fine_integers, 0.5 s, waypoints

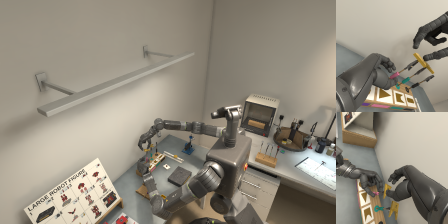R 616 20 961, 3 4 -100, 68 73 5, 25, tips 15 28 125, 24 67 126, 6 67 126, -10 40 66, -21 39 60. L 612 23 847, 28 -95 -16, -96 -29 -1, 22, tips 15 -28 124, 24 -65 125, 6 -66 125, -10 -40 66, -22 -39 59. Base. Camera -230 941 1961, 50 -72 -48, -82 -57 0
61610,1973,96121,11369,29138,739,2469,1520,2754,12500,2383,6720,12599,617,6725,12619,-990,4010,6616,-2094,3926,5990,61227,2293,84680,15496,-11637,13326,2224,1482,-2801,12408,2401,-6483,12492,607,-6567,12490,-965,-4033,6583,-2155,-3872,5943,0,0,0

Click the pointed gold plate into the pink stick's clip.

61316,1752,96601,11476,29035,605,5285,1507,1247,12479,2379,8001,12503,614,8027,12523,-1024,3984,6531,-2116,3925,5981,61213,2297,84697,15437,-11642,13393,2316,1492,-2812,12460,2405,-6490,12491,608,-6575,12487,-968,-4048,6588,-2163,-3911,5929,1,-63,-8
